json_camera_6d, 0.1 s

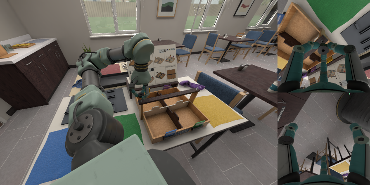R 480 400 -9, 0 76 64, -53 -55 65, 142, tips 0 -82 147, 71 41 147, -71 41 147. L 11 12 504, 0 77 64, -100 5 -6, 24, tips 0 20 145, 18 -11 145, -17 -10 145. Base. Head 58 40. Camera 542, 0 -76 -64
{"right": {"position": [0.480, 0.400, -0.009], "rotation": [-0.848, 0.341, -0.406, -0.530, -0.546, 0.648], "gripper": 0.142, "thumb": [0.000, -0.082, 0.147], "index": [0.071, 0.041, 0.147], "middle": [-0.071, 0.041, 0.147]}, "left": {"position": [0.011, 0.012, 0.504], "rotation": [0.074, 0.639, -0.766, -0.997, 0.048, -0.056], "gripper": 0.024, "thumb": [0.000, 0.020, 0.145], "index": [0.018, -0.011, 0.145], "middle": [-0.017, -0.010, 0.145]}, "base": [0.000, 0.000, 0.000], "head": [1.012, 0.699]}

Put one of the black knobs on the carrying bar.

{"right": {"position": [0.480, 0.400, -0.009], "rotation": [-0.848, 0.342, -0.405, -0.530, -0.547, 0.648], "gripper": 0.142, "thumb": [0.000, -0.082, 0.147], "index": [0.071, 0.041, 0.147], "middle": [-0.071, 0.041, 0.147]}, "left": {"position": [0.013, 0.021, 0.504], "rotation": [0.076, 0.639, -0.765, -0.997, 0.047, -0.059], "gripper": 0.009, "thumb": [0.000, 0.005, 0.138], "index": [-0.003, -0.001, 0.133], "middle": [0.004, 0.000, 0.132]}, "base": [0.000, 0.000, 0.000], "head": [1.012, 0.699]}
